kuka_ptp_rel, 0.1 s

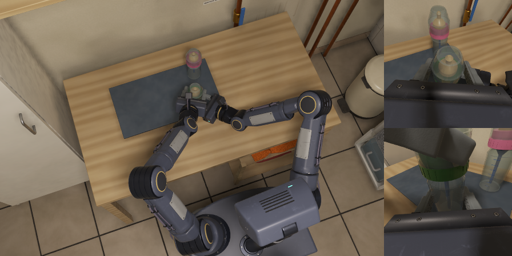R joints 12 53 27 111 -24 -36 149, 584 18 63, 74 63 -26, 65 -76 0, 59. L joints -8 30 14 110 28 -13 126, 582 13 154, 76 -43 -49, -50 -87 -1, 64. Torso joints 367. Base. Camera -54 226 1659, 31 -10 -95, -33 -95 -1

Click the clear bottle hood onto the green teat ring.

R: GRIP(48.7)
L: GRIP(52.2)
